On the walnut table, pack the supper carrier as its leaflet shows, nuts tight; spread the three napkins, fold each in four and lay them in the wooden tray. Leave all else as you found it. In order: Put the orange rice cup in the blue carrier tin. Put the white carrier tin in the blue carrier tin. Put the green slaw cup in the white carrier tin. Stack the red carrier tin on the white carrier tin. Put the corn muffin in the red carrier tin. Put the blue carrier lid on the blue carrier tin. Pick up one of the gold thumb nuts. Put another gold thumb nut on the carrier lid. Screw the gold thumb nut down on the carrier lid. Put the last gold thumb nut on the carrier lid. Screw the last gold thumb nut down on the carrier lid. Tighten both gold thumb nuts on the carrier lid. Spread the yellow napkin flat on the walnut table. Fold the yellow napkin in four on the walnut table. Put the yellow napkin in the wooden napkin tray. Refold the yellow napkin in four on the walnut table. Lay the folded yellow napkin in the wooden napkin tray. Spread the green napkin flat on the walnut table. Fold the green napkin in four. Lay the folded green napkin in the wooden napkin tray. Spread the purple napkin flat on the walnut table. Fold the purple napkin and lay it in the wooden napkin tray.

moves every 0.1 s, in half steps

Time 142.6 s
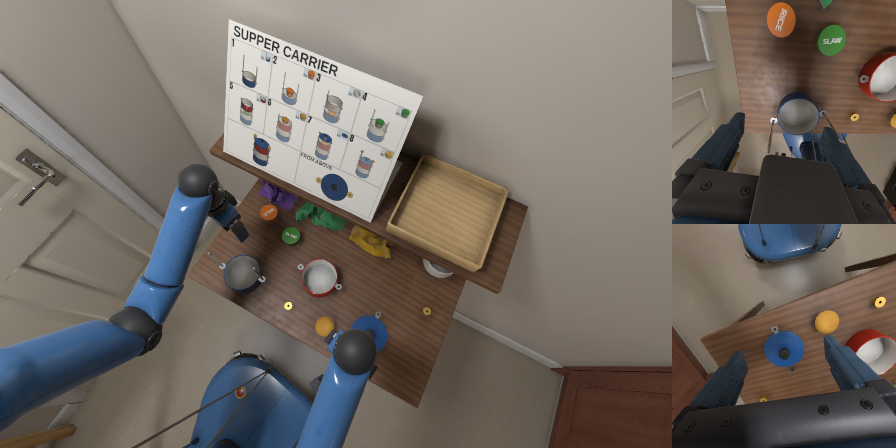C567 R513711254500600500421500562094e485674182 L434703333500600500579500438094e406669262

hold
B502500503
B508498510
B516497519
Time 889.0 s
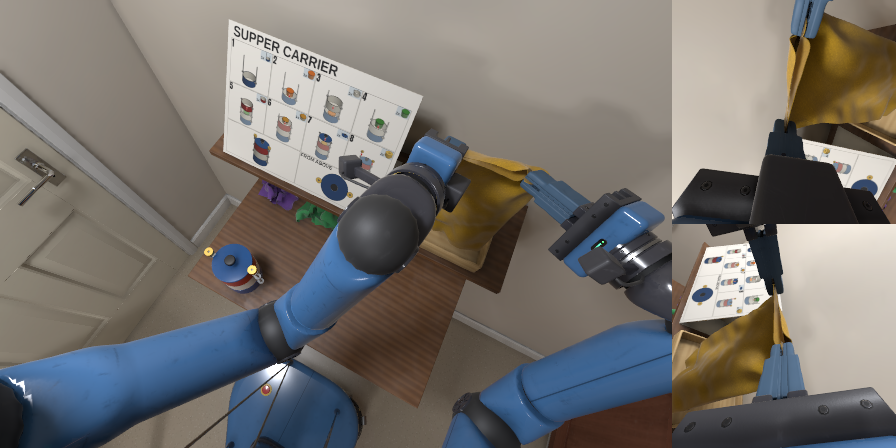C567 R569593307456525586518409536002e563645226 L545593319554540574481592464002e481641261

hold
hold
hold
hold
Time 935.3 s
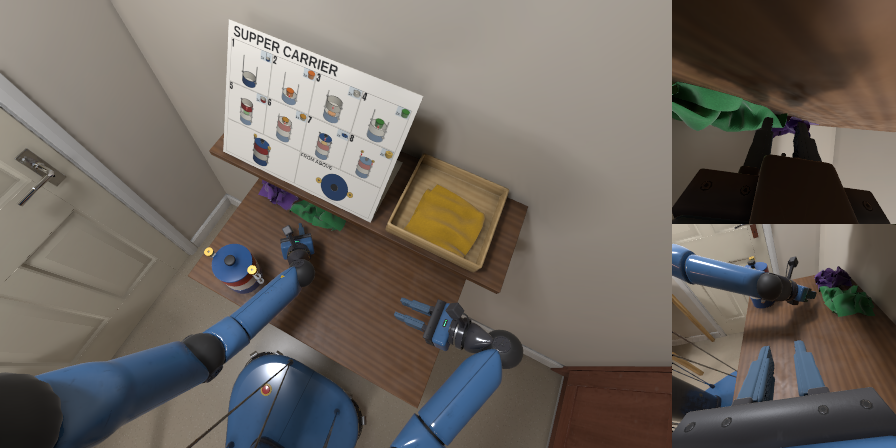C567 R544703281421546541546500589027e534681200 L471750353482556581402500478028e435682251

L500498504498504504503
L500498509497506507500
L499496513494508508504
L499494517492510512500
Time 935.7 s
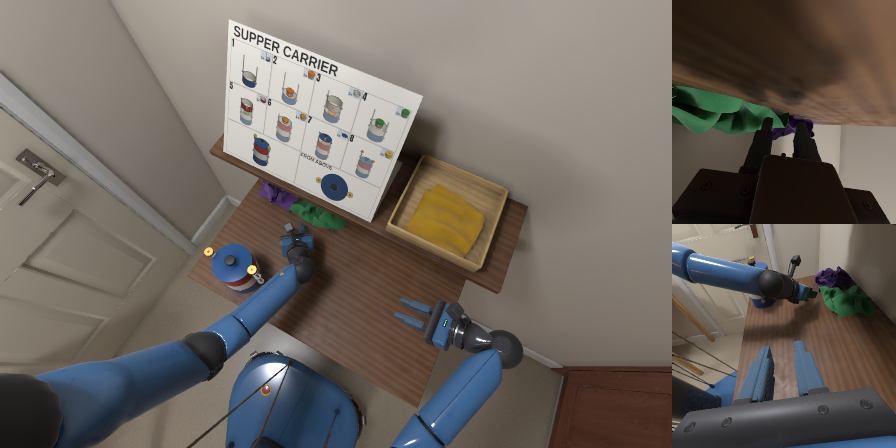C567 R544703281421546541546500589027e534681200 L471750354483557580402496482028e435681252

L500494520491512514500
L500494520491512514500
L499494517491512514500
L499494517491512514500
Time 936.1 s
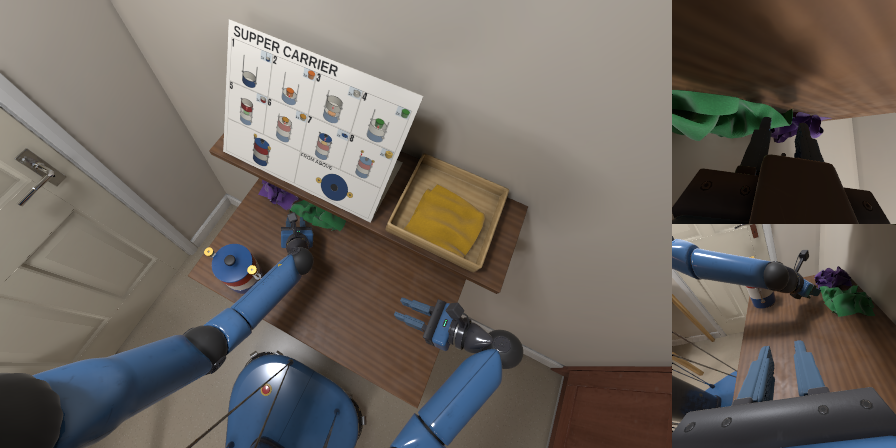C567 R544703281421546541546500589027e534681200 L471748358484561577402484492032e436680255

L500494520491512514500
L500492520491512514503
L498494519491512514500
L498496519491512514500
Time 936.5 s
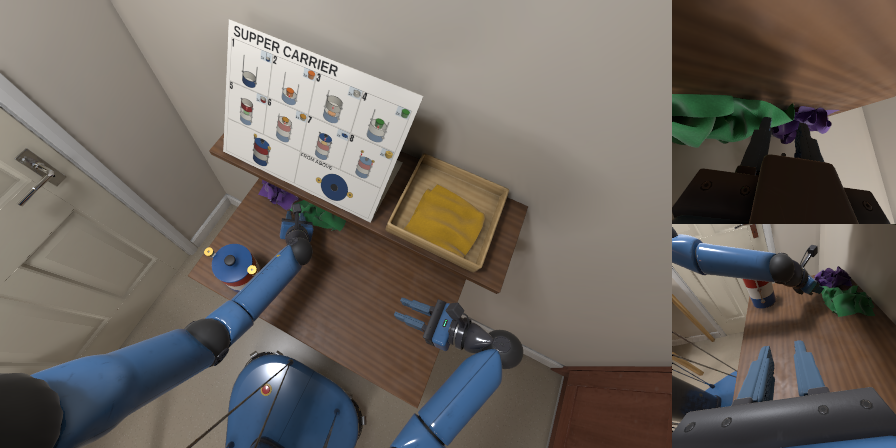C567 R544703281421546541546500589027e534681200 L471747363484564575404473503032e438679258

L498496519492510512504
L500498515493508510500
L498502514497506507500
L497508512498504504500
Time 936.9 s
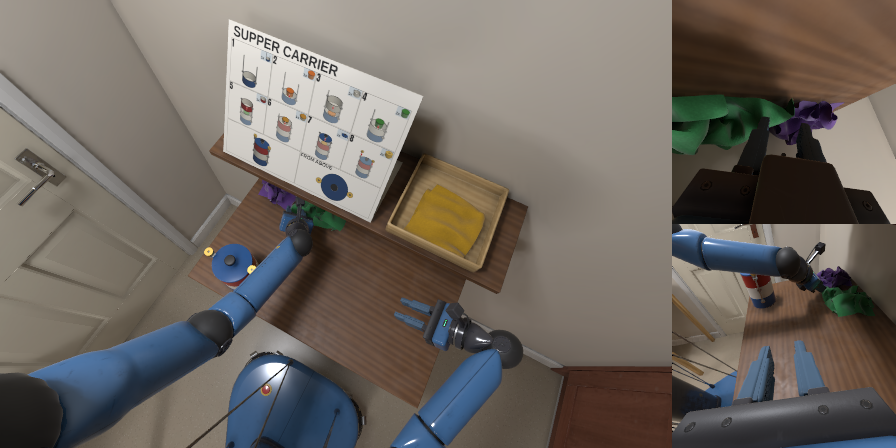C567 R544703281421546541546500589027e534681200 L470747367484567573406466510036e439677262

L498512510
L499512513
L497512512
L498512510
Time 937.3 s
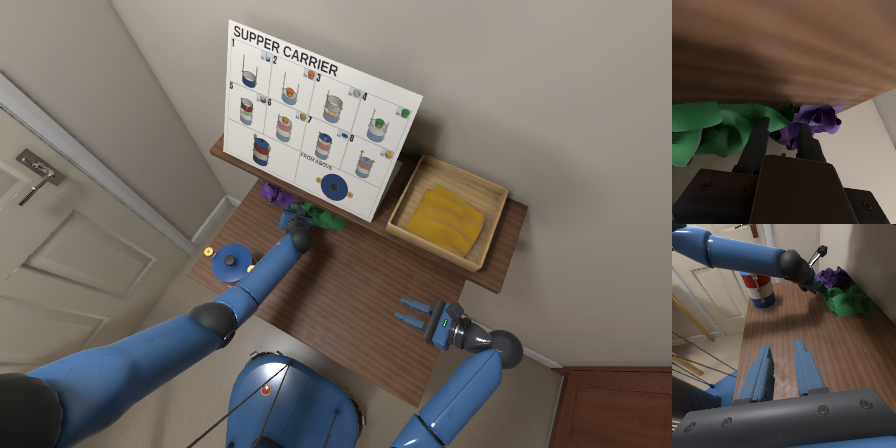C567 R544703281421546541546500589027e534681200 L470750369484567573407466511036e441675266

L498512508
L498512508
L498510508
L499508506
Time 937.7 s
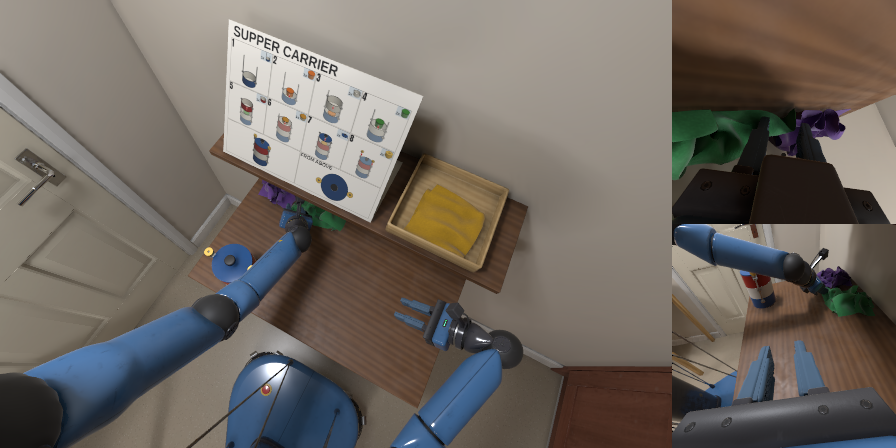C567 R544703281421546541546500589027e534681200 L469753371484567573407466511036e442673270

L498504504
hold
hold
hold
L500500500499500502494
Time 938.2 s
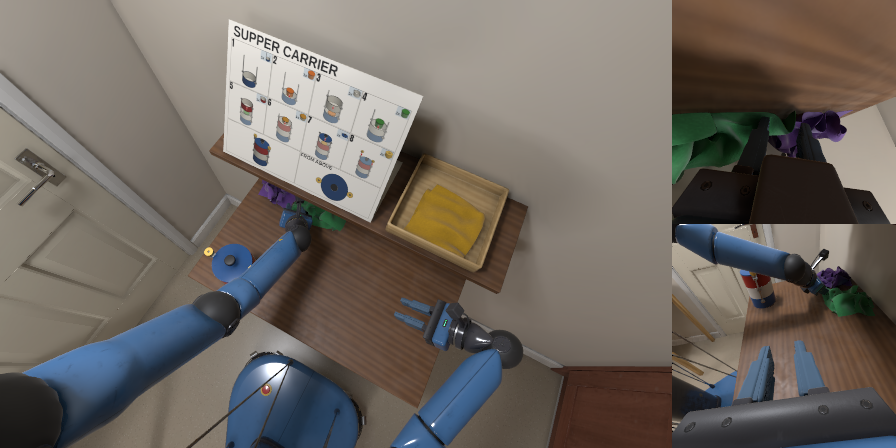C567 R544703281421546541546500589027e534681200 L469753372484567573407466511036e443672271

hold
hold
hold
L498500499500500500496
